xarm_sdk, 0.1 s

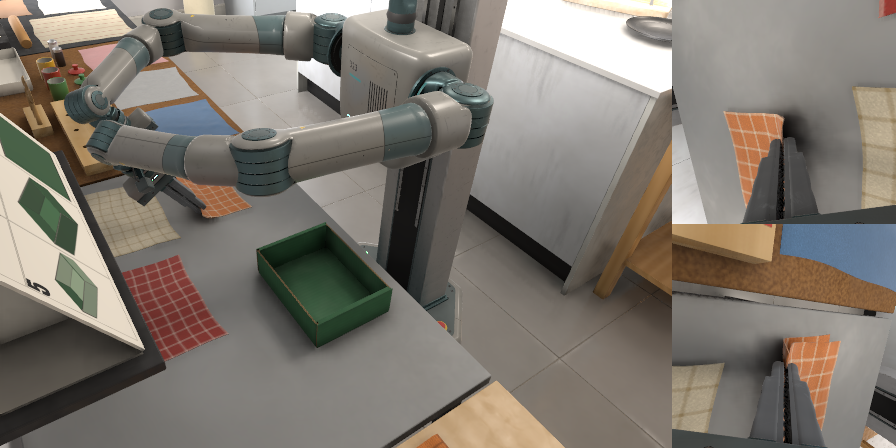R 541 -257 806, -57 1 -82, -82 0 57, 3. L 540 -79 805, -57 0 -82, 82 0 -57, 3. Base. Camera 826 875 1549, -45 -63 -64, -83 55 4
right.set_servo_cartesian([540.9, -256.5, 806.1, 144.9, 0.2, -90.5])
right.set_gripper_position(18)
left.set_servo_cartesian([540.4, -78.6, 805.1, -145.0, 0.0, 90.2])
left.set_gripper_position(18)
base.move(0.0, 0.0, 0.0)

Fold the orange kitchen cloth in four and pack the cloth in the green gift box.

right.set_servo_cartesian([542.2, -256.4, 805.9, 145.0, 0.1, -90.4])
right.set_gripper_position(33)
left.set_servo_cartesian([541.9, -78.6, 805.1, -145.0, -0.1, 90.2])
left.set_gripper_position(38)
